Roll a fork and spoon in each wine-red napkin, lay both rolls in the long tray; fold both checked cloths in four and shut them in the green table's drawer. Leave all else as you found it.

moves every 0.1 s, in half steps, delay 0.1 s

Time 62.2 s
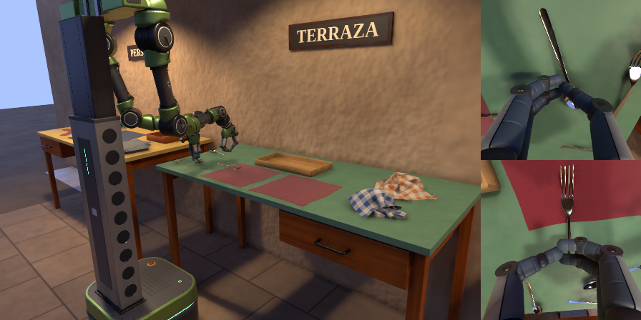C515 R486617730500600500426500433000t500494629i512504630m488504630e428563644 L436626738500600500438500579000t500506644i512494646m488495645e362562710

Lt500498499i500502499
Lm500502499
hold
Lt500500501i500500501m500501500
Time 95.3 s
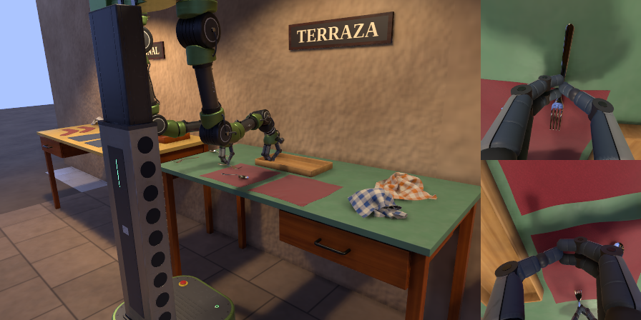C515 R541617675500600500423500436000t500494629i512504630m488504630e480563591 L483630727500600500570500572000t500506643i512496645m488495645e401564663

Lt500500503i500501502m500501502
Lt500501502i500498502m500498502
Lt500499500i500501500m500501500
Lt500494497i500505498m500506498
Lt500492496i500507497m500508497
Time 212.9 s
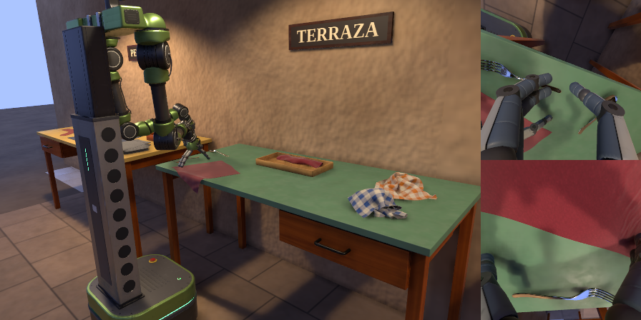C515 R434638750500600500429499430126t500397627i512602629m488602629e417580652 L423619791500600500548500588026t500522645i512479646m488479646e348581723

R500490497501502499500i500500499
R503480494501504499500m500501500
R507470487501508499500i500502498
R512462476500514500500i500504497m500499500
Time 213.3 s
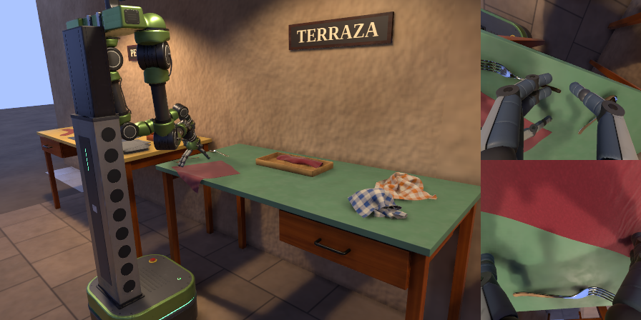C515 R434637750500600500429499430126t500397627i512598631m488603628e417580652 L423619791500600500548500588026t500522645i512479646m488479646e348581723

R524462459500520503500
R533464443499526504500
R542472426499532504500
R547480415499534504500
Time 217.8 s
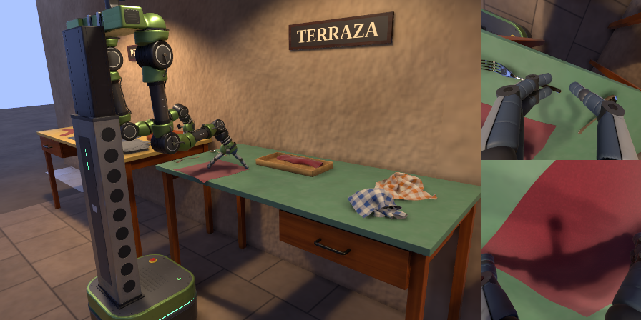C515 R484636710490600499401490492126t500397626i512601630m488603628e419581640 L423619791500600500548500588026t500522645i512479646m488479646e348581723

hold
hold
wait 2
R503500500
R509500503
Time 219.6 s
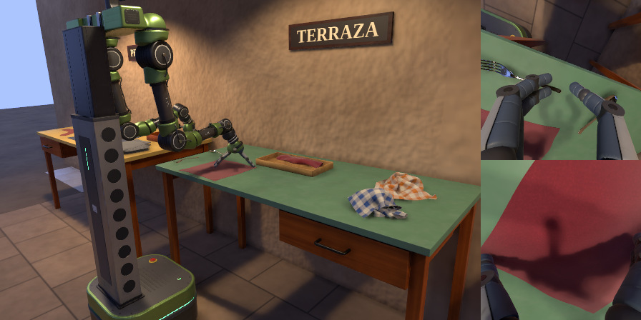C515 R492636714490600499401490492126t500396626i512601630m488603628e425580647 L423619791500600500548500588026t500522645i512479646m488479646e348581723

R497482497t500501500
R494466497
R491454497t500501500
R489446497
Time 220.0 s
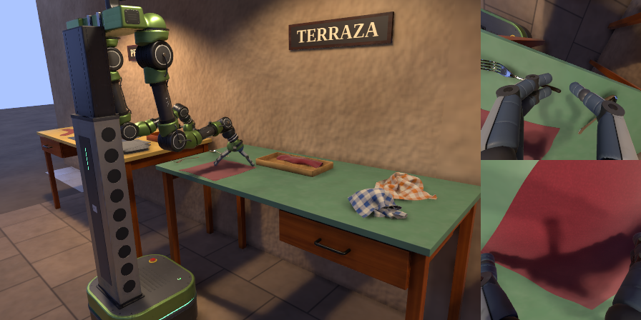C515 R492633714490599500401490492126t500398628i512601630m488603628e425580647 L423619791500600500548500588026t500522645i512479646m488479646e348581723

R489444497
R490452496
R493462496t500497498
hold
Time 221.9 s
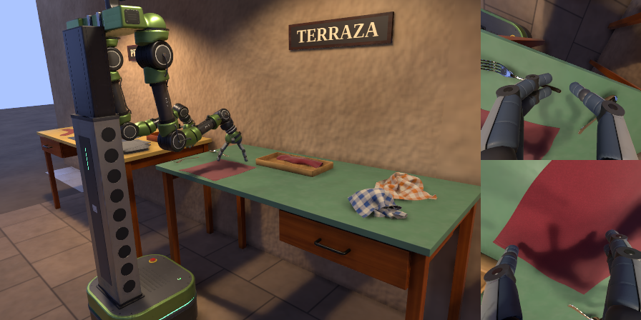C515 R490623714490599499401490492126t500424645i512574647m488574647e424580647 L423619791500600500548500588026t500522645i512479646m488479646e348581723

R496498496 L511500503t500499500
R496496496500504500500t500511499i500490499m500490499 L517500505500504500500t500497499i500502500m500502500
R496496493500506500500t500511499i500490499m500489499 L523502505500506500500t500501500i500499500m500499500
R496494493500506500500t500512500i500490500m500488500 L527504507500506500500t500497499i500502499m500502499
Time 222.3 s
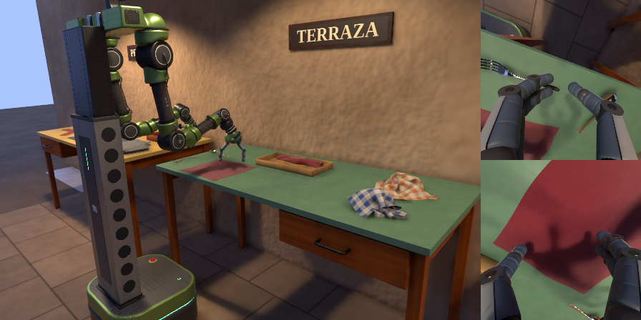C515 R490622713490599500401490493103t500439645i512560647m488560647e424581647 L425619792500600500550500587021t500519645i512481646m488481646e349580724

R494494492499506499500t500513500i500489500m500488500 L530504507500508500500t500501501i500500501m500500501
R494494492500506497500t500513496i500488499m500487496 L531504508i500500501m500500501
R493496490500508497500t500512491i500489495m500488492 L531504508501508499500
R493496490t500514485i500488489m500487485 L531504508501508499500
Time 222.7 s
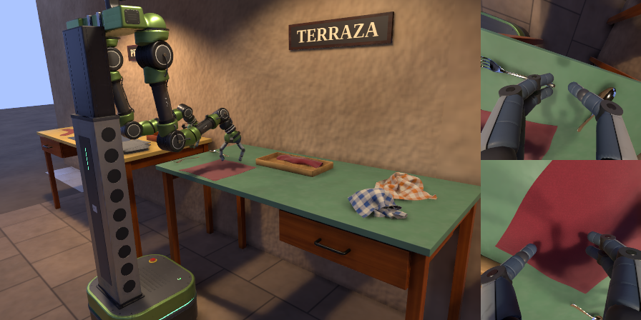C515 R489622712491600500400491497071t500456643i512546646m488543644e424581646 L430620793499600500553500585022t500520645i512481647m488481647e353580726

R494494492500508500500t500512488i500487485m500488488 L530504507500508500500
R494494492500506500500t500511493i500489489m500489493 L530504510500506500500
R496494493500508500500t500510497i500490494m500489497 L530504510500506500500
R494496492500506497500t500506499i500490498m500494499 L530504510500506500500
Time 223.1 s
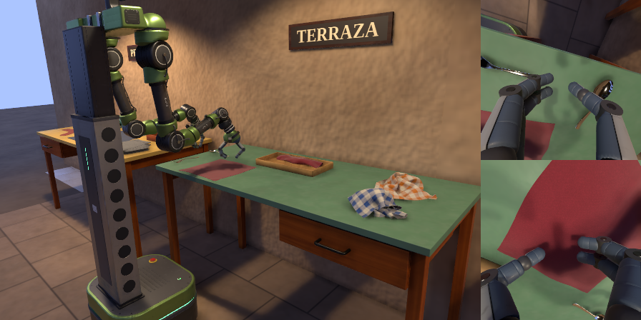C515 R489621711491600500400491501041t500471630i512530631m488528631e423581645 L435621795499600500556500583023t500520646i512481647m488481647e357579729

R494494492500506497500t500505500i500495500m500494500 L531504508501508499500
R493494490500506497500t500505500i500495500m500495500 L531504508500508500500
R496494490500508500500t500501500i500499500m500499500 L531504508500508500500
R496494490500508500500t500503498i500497499m500498499 L531502508500508500500
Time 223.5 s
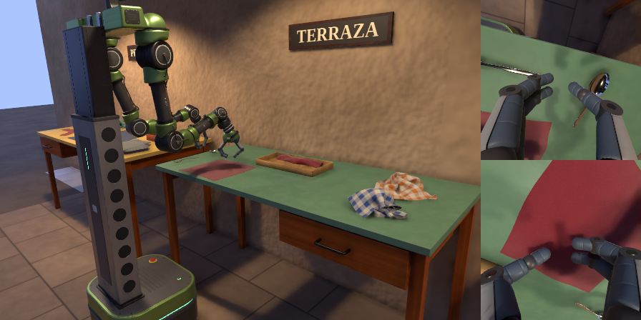C515 R488620710492600500400492505026t500478629i512522631m488521631e422581644 L440622796499600500560500580023t500520646i512481647m488481647e360578731

R494496492500508500500t500501500i500499500m500499500 L531504508
R494494492t500504499i500497499m500497499 L531504508500506497500
R494496492499506499500t500506498i500496499m500495499 L530504510500506497500
R494494492499506499500t500501500i500499500m500499500 L528504508501508499500
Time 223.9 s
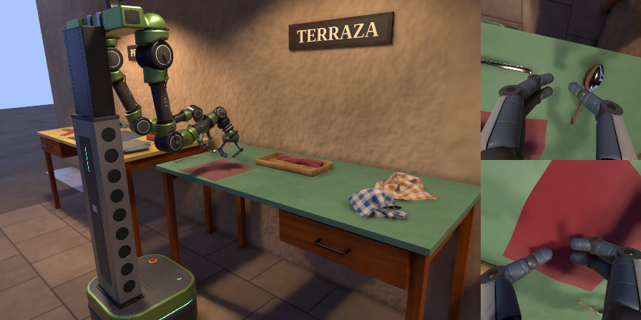C515 R487620708492600501401492509022t500481628i512520630m488519630e422581644 L446623798500600500563500578023t500520646i512481647m488481647e364576734

R494494492500508497500t500498502i500500501m500501501 L530502510500508500500
R494494492501508499500t500497502 L528504508500508500500
R494494492501508499500 L531504508500506500500
R494494492500506500500 L530504507500506500500
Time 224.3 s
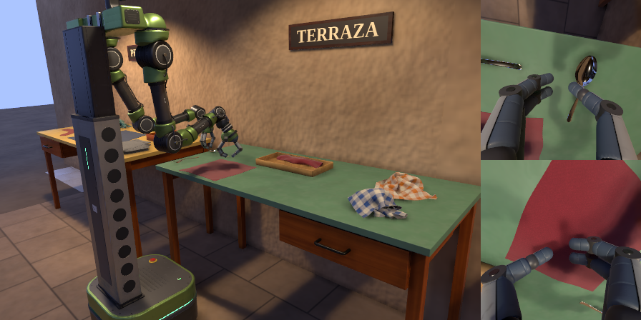C515 R487619707493600501401493513021t500480629i512519631m488519631e421581643 L451623799500600500566500575023t500520646i512481647m488481647e368574736

R494494492499506499500 L531504508500508500500
R494496492499506499500 L530504510
R494496492500508497500 L530504510501508499500
R494494492501508499500 L530504510501506499500
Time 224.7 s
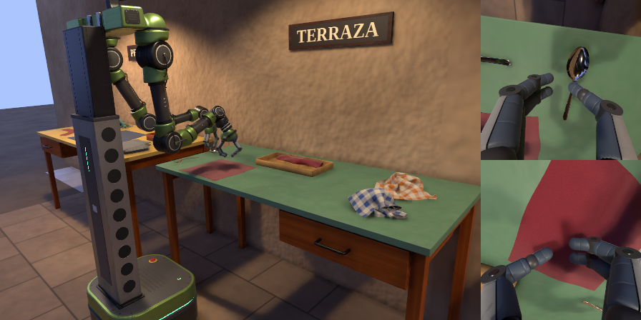C515 R486618706494600501402494516022t500480630i512519631m488519631e420581642 L456624801499600500569500573023t500520646i512481647m488481647e372572739

R493494490501508499500 L531504508501508499500
R493494490500506500500 L531502508500508500500
R494496492500506500500 L527502507
R496496493499506499500 L524502507500506500500
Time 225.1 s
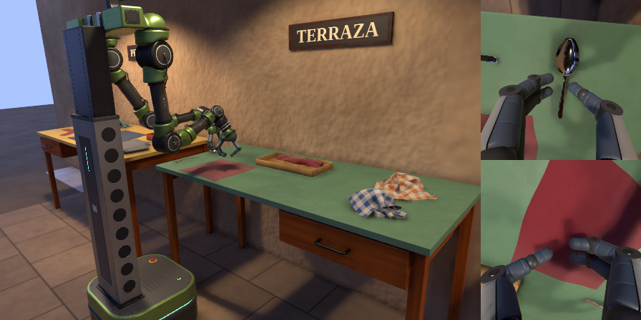C515 R485618705495600502402494520022t500480630i512519631m488519631e419581641 L461625802500600500572500570023t500520646i512481647m488481647e376570741

R497496494 L517502505
L513500504
hold
hold
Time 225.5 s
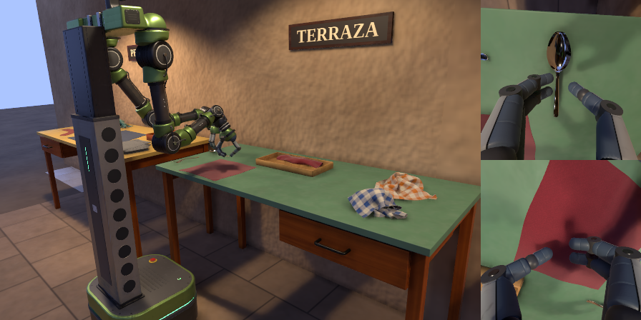C515 R485617704495600501403495523022t500480630i512519631m488519631e419581641 L464626804499600500573500568023t500520646i512481647m488481647e380568743

hold
L499504496
L499510493
L497520489500498500500
L496524487500496500500
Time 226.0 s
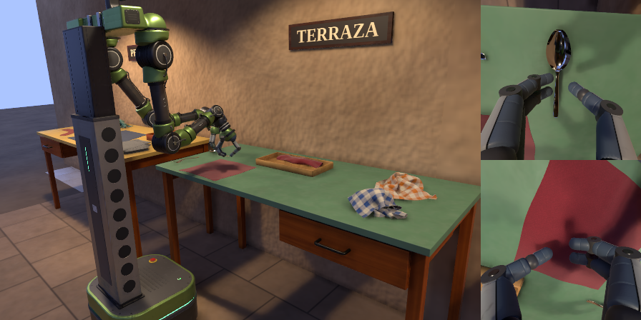C515 R485617704495600501403495523022t500480630i512519631m488519631e419581641 L465627803500600500573500568023t500520646i512481647m488481647e380567743

L494528489
L496526493
L496520496
L497514497
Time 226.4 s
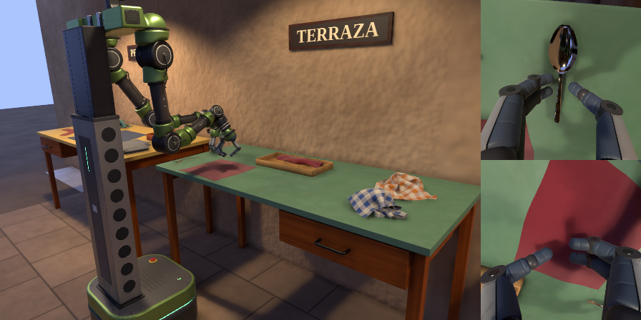C515 R485617704495600501403495523022t500480630i512519631m488519631e419581641 L464631802499600500572500569023t500520646i512481647m488481647e379568742

hold
hold
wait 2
Lt500495500i500506500m500506500
hold
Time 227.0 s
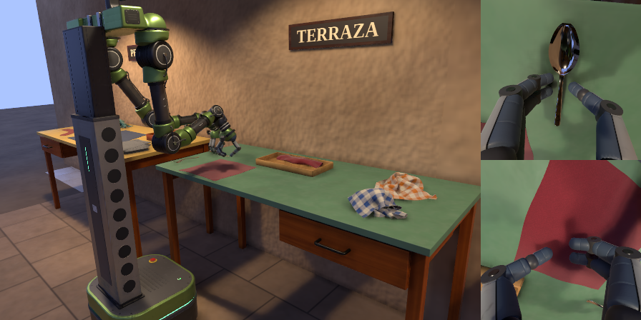C515 R485617704495600501403495523022t500480630i512519631m488519631e419581641 L464633801499600500572500569023t500520646i512481647m488481647e379568742

Lt500494500i500506500m500506500
Lt500494500i500506500m500506500
Lt500494500i500506500m500506500
Lt500494500i500506500m500506500
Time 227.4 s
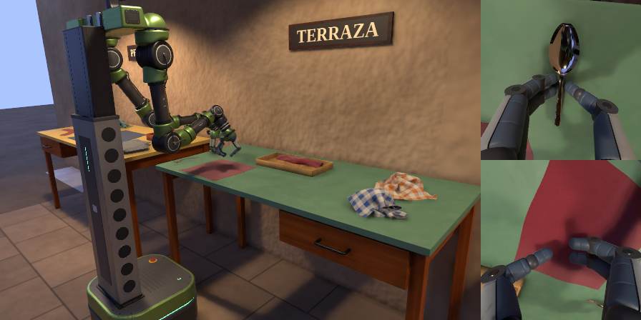C515 R485617704495600501403495523022t500480630i512519631m488519631e419581641 L464633801499600500572500569009t500514646i512487647m488487647e379568742

Lt500494500i500506500m500506500
Lt500497499i500503499m500503499
Lt500495497i500505497m500505497
Lt500492495i500507496m500507496
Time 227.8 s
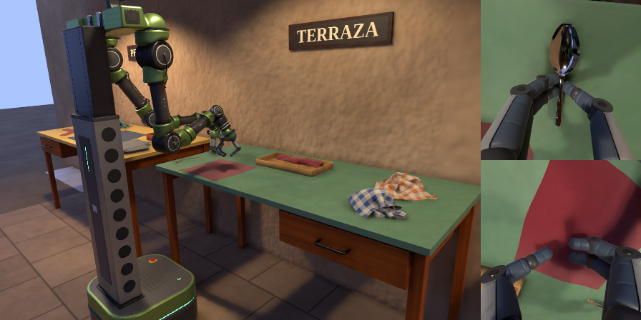C515 R485617704495600501403495523022t500480630i512519631m488519631e419581641 L464633801499600500572500569002t500510647i512491648m488491648e379568742

Lt500491495
Lt500493497i500506498m500506498
hold
hold
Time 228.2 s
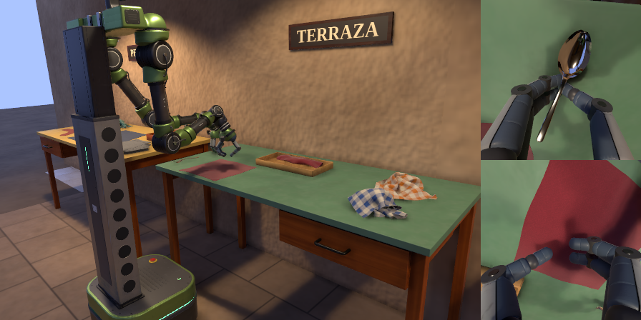C515 R485617704495600501403495523022t500480630i512519631m488519631e419581641 L464633801499600500572500569000t500505643i512496645m488495645e379568742

hold
Lt500496498
Li500504498
hold
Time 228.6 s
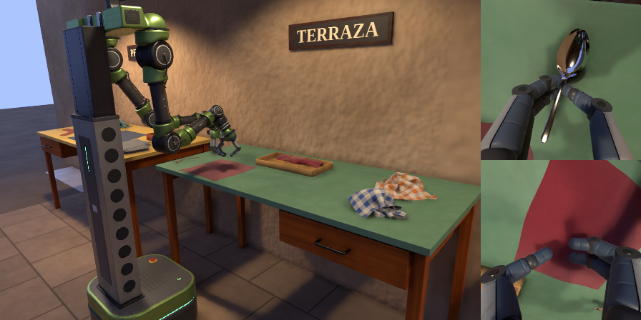C515 R485617704495600501403495523022t500480630i512519631m488519631e419581641 L464633801499600500572500569000t500505643i512496645m488496645e379568742

hold
hold
L499496499
L499492499
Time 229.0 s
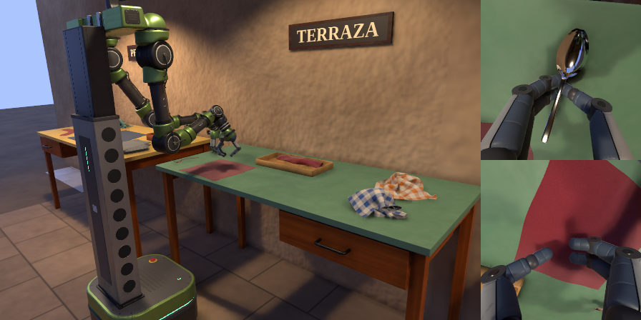C515 R485617704495600501403495523022t500480630i512519631m488519631e419581641 L464633801499600500572500569000t500504643i512496645m488496645e379568742

L499486499
L499482499
L497478500
L497478500
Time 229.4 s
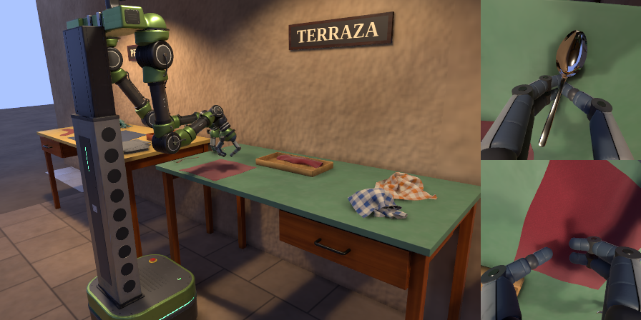C515 R485617704495600501403495523022t500480630i512519631m488519631e419581641 L464631801499600500572500569000t500504643i512496645m488496645e379568742

L497480500t500497499i500502499
L499484499t500499500i500501500m500501500
Lt500500501i500500501m500499500
hold
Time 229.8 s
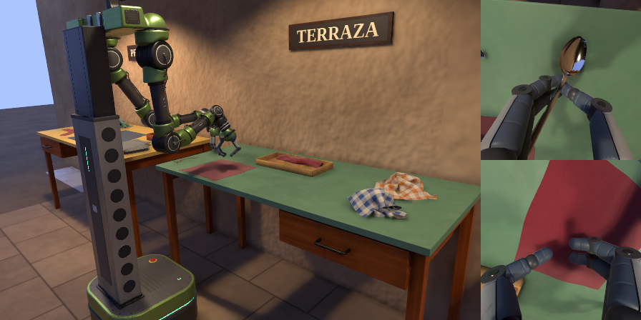C515 R485617704495600501403495523022t500480630i512519631m488519631e419581641 L464628802500600500572500569000t500505644i512496645m488496645e379568742

Li500501500m500501500
Li500502499
Lt500498500
Lt500498499m500502499
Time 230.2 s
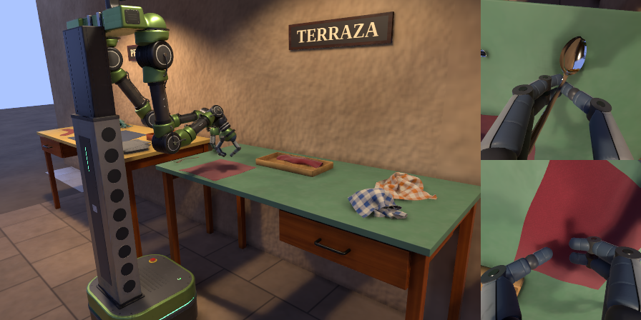C515 R485617704495600501403495523022t500480630i512519631m488519631e419581641 L464628801499600500572500569000t500505645i512495646m488495646e379568742

L500498497
R501498496 L500500494t500498499i500502499
R504498493 L504500487
R508498489 L505500480
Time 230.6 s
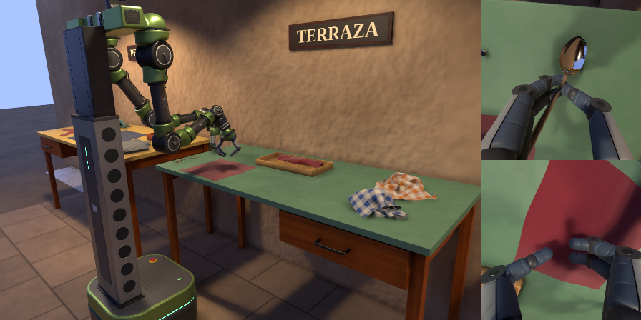C515 R485617704495600501403495523022t500480630i512519631m488519631e419581641 L464628801499600500572500569000t500505644i512496646m488495646e379568742

R511498486 L511502472500498500500
R515500481 L512502465
R518500479 L515504456
R522500477 L516504449
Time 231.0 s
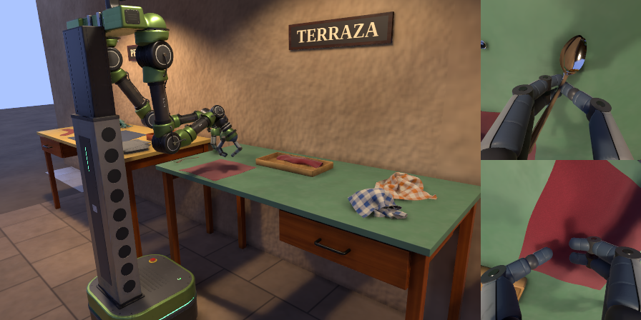C515 R487617702495600501403495523022t500480630i512519631m488519631e419581640 L466628798499600500572500570000t500505644i512496646m488495646e379569740

R524498476 L516504443
R524498476 L514504443501498499500i500502499
R524498476 L509504442499496499500m500502499
R522498477 L505502441
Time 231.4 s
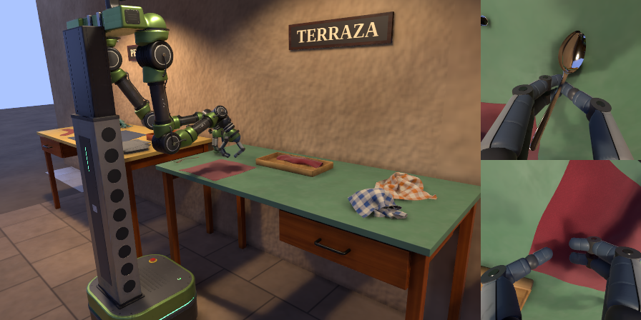C515 R491617698495600501403495523022t500480630i512519631m488519631e419581640 L469629789499600500571500570000t500505644i512496646m488495646e379570737

R520498477 L501500439499496499500t500497499
R518498479 L497500438500496500500i500503499m500503499
R518498479 L494500438500494500500
R518498481 L494498438500494500500
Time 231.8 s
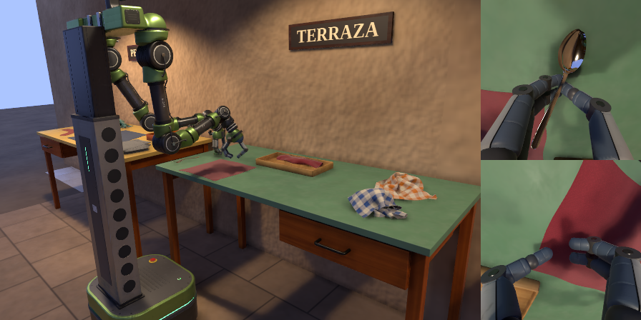C515 R495617695495600501403495523022t500480630i512519631m488519631e420581640 L469630780500600500570500572000t500505644i512496646m488496646e378571732

R518500481 L492498439500494500500
R517500483 L491498438500494500500
R514500483 L489500439
R514498486 L487500439500494500500t500496499m500503499
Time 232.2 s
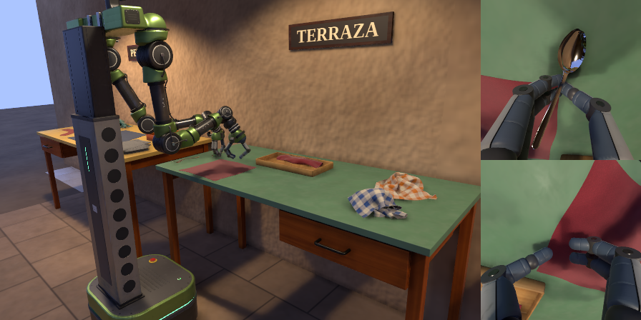C515 R498617692495600501403495523022t500480630i512519631m488519631e420581640 L468630770500600500567500574000t500505644i512496646m488496646e375573728

R510498487 L484498439
R510498490 L482498441500494500500t500496498i500504498
R507498490 L480498441t500496498m500504498
R506498491 L480498444500494500500
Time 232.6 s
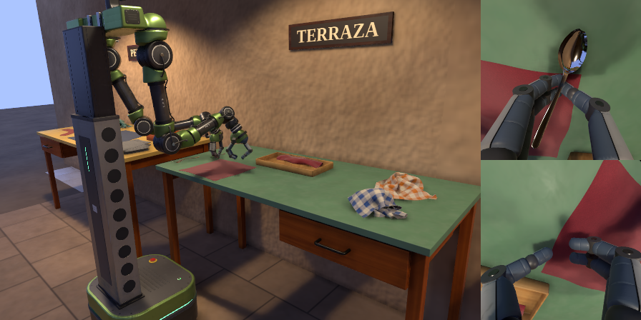C515 R500617690495600501403495523022t500480630i512519631m488519631e420581640 L466630760500600500565500576000t500504645i512496646m488496646e371575724

R506498491 L478500442t500496498m500505498
R506498491 L480500441500494500500
R507498493 L480500441
R507498493 L480498441499494501500t500495498i500505498
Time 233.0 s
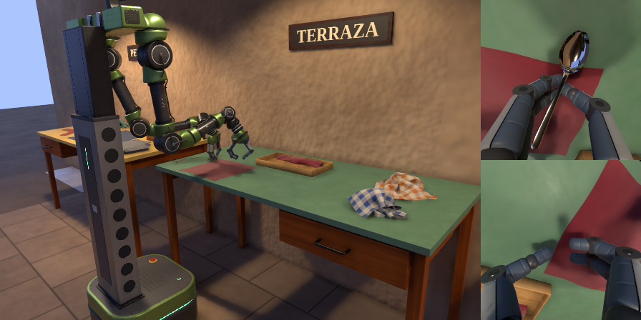C515 R501617688495600501403495523022t500480630i512519631m488519631e421581640 L463630751500600500563500578000t500504644i512496646m488496646e367577721

R507498493 L478498442
R506498491 L477498441499494501500
R504498493 L480498441500494500500m500505498
R504498493 L481498442
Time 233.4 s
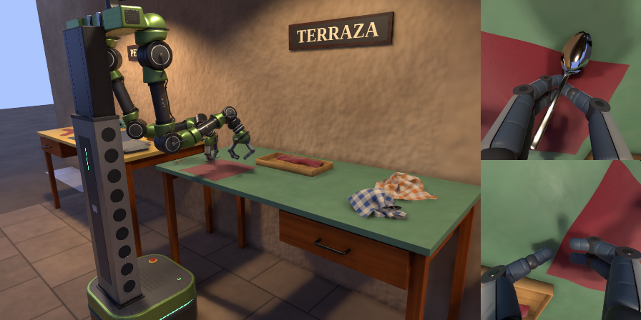C515 R503617687495600501403495523022t500480630i512519631m488519631e421581640 L460630741499600500561500580000t500504644i512496646m488496646e364578718

R503498494 L482500441500494500500
R503500494 L485500441t500494497i500505498
L490500442499494499500
L494500446
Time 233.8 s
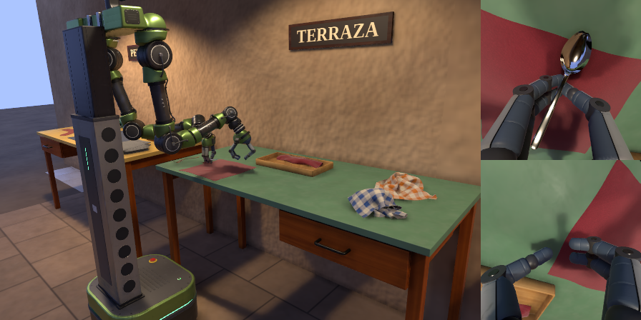C515 R504617686495600501403495523022t500480630i512519631m488519631e421581640 L458630731499600500558500581000t500504644i512497646m488496646e361579716

R499498499 L497500452500496500500
L498502459500496500500
L498500467
L498500476
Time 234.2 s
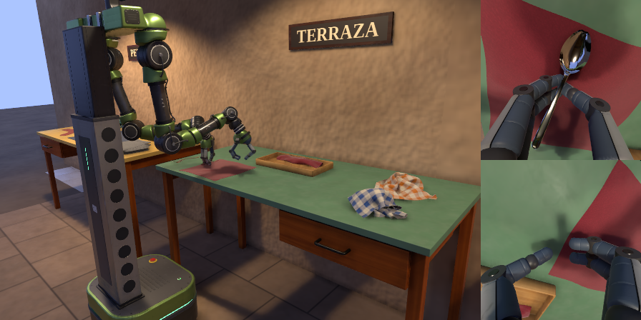C515 R504617686495600501403495523022t500480630i512519631m488519631e421581640 L457630723500600500556500583000t500504644i512496646m488496646e361579714

L498498484500498500500
hold
hold
hold
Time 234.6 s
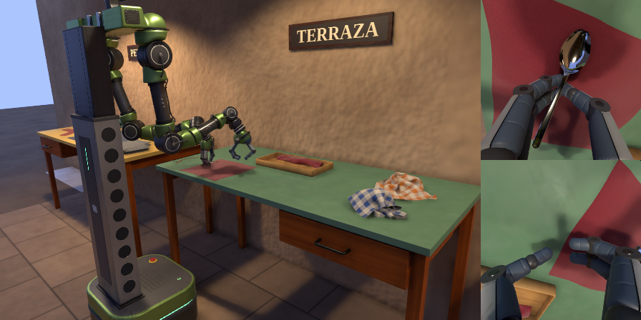C515 R504617686495600501403495523022t500480630i512519631m488519631e421581640 L457630720500600500555500584000t500504644i512496646m488496646e362579713

L497500500
hold
hold
hold
hold
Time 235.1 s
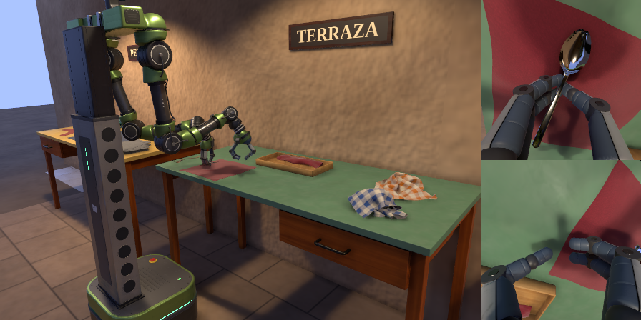C515 R504617686495600501403495523022t500480630i512519631m488519631e421581640 L457630720500600500555500584000t500504644i512496646m488496646e362579713

hold
R497498503
hold
hold
R497498500
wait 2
L500500497
L503500494500498500500
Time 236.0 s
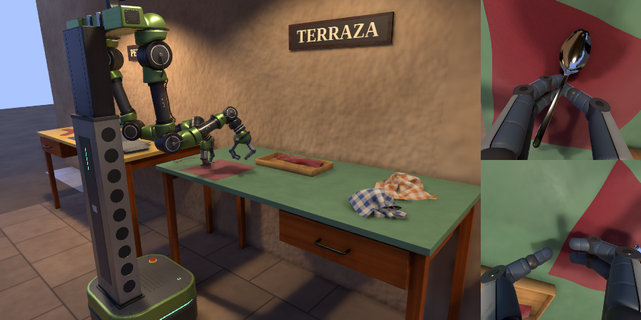C515 R504617686495600501403495523022t500480630i512519631m488519631e421581641 L457630720500600500555500584000t500504644i512496646m488496646e362579713

L507500487500496500500
L513502481500494500500
L515502479500492500500
L515504479500492500500
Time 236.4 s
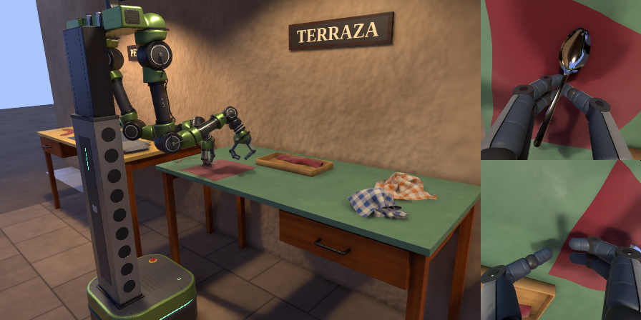C515 R504617686495600501403495523022t500480630i512519631m488519631e421581641 L458631718500600500553500585000t500504644i512496646m488496646e363578713

L514504480
L511506483500496500500
L507508487
L506510491
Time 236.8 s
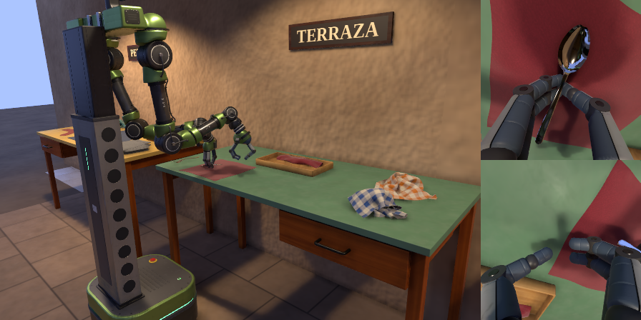C515 R504617686495600501403495523022t500480630i512519631m488519631e421581641 L461632715499600500550500586000t500504644i512496646m488496646e367577712

L504508493
L501506496
L500504497
hold
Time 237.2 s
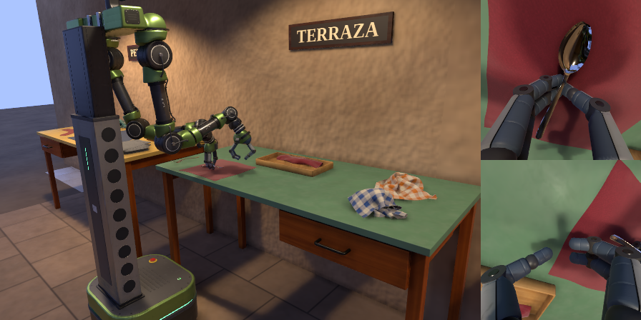C515 R504617686495600501403495523022t500480630i512519631m488519631e421581641 L462633714499600500550500587000t500504644i512496646m488496646e368577711

hold
hold
hold
Lt500500499i500500499m500500499
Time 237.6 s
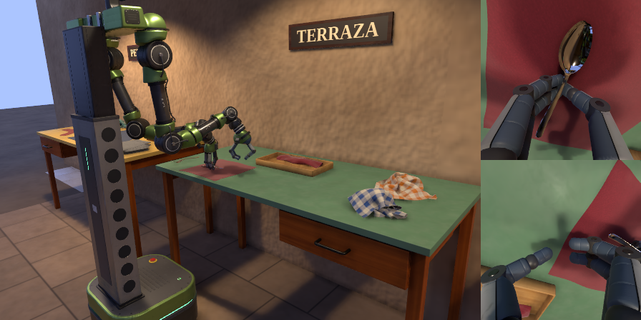C515 R504617686495600501403495523022t500480630i512519631m488519631e421581641 L462634714499600500550500587000t500504644i512496646m488496646e368577711

Lt500511501i500490501m500490501
Lt500517502i500484501m500484501
Lt500516502i500484501m500485501
Li500489500m500488500
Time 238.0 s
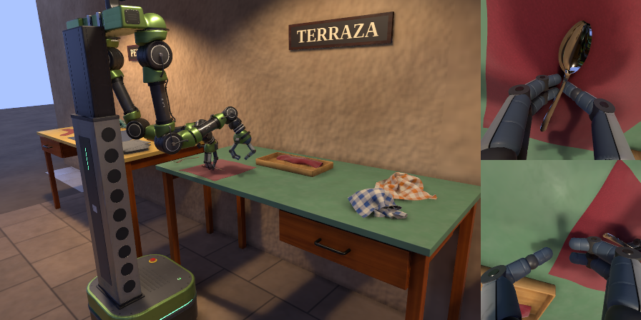C515 R504617686495600501403495523022t500480630i512519631m488519631e421581641 L462634714499600500550500587006t500513645i512489646m488489646e368577711

Lt500507500
Lt500505500i500498500m500498500
hold
Lt500503500
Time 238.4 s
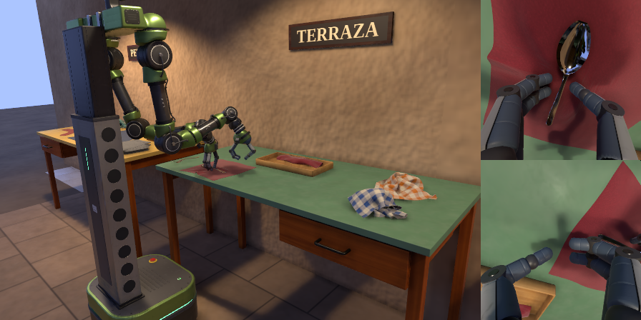C515 R504617686495600501403495523022t500480630i512519631m488519631e421581641 L462634714499600500550500587027t500523645i512479646m488478646e368577711

Lt500502500
hold
Lt500498500i500502500m500501500
Lt500494498i500504499m500504499
Lt500491497i500506498m500506498
Lt500493498m500505499
Lt500504502i500496501m500497501
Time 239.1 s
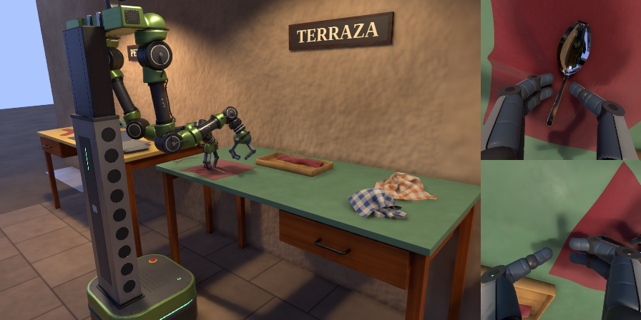C515 R504617686495600501403495523022t500480630i512519631m488519631e421581641 L462634714499600500550500587020t500519644i512482646m488482645e368577711

Li500495502
Lt500505502
L497492500t500505501i500494501m500494501
L497482500t500506500i500494500
